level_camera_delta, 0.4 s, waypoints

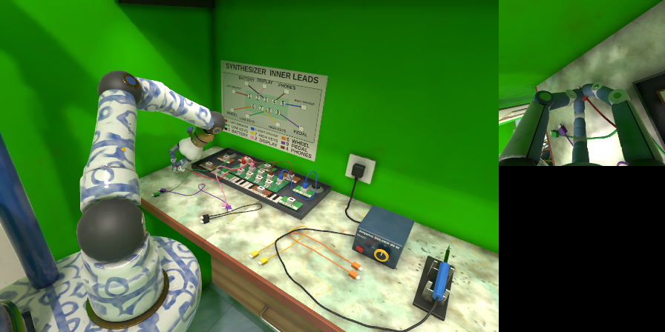R -265 505 932, -62 76 19, 76 65 -9, 4, tips 0 -5 141, 12 2 145, -13 2 145. Base. Camera 1427, 1 47 88, 100 -3 0

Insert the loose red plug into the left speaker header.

R533463520517481463496t500503498i481496490m518496491
